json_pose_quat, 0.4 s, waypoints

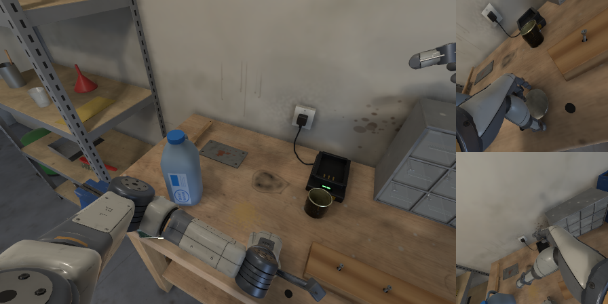R 462 -59 521, 36 78 -50, 86 -49 -14, 96, tips 15 -12 123, 21 106 124, 4 106 125, -13 107 122, -28 104 102. L 370 59 13, 0 -1 -100, -99 -10 0, 59, tips 15 4 125, 15 -97 125, 6 -43 74, -10 -40 66, -21 -39 60. Camera 113 39 611, 66 35 -67, 47 -89 0
{"right": {"position": [0.462, -0.059, 0.521], "rotation": [0.301, -0.767, -0.405, -0.397], "gripper": 0.096, "thumb": [0.015, -0.012, 0.123], "index": [0.021, 0.106, 0.124], "middle": [0.004, 0.106, 0.125], "ring": [-0.013, 0.107, 0.122], "little": [-0.028, 0.104, 0.102]}, "left": {"position": [0.370, 0.059, 0.013], "rotation": [0.003, 0.743, -0.669, 0.001], "gripper": 0.059, "thumb": [0.015, 0.004, 0.125], "index": [0.015, -0.097, 0.125], "middle": [0.006, -0.043, 0.074], "ring": [-0.010, -0.040, 0.066], "little": [-0.021, -0.039, 0.060]}}

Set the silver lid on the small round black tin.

{"right": {"position": [0.463, -0.059, 0.522]}, "left": {"position": [0.371, 0.060, 0.011], "rotation": [0.006, 0.743, -0.670, -0.002], "gripper": 0.049, "thumb": [0.015, -0.003, 0.124], "index": [0.015, -0.090, 0.125], "ring": [-0.010, -0.040, 0.067]}}
